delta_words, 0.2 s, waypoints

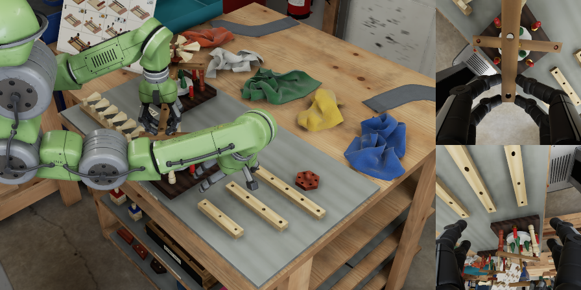R -2 864 926, -24 86 44, -88 0 -47, 125, tips 18 -71 147, 18 71 147, -18 71 147, -18 -71 147. L -163 808 1042, -1 100 1, 100 1 -1, 15, tips 18 16 145, 18 -15 145, -18 -16 145, -18 16 145. Base. Camera 1885, -2 64 77, 100 2 0

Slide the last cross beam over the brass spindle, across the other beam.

R right 0 open 1t500500500i500500500m500499500r500500500 L right 12 down 14 near 10 cw 2 tipright 1 close 15t500477488i500534481m500533482r500466481 B500500500
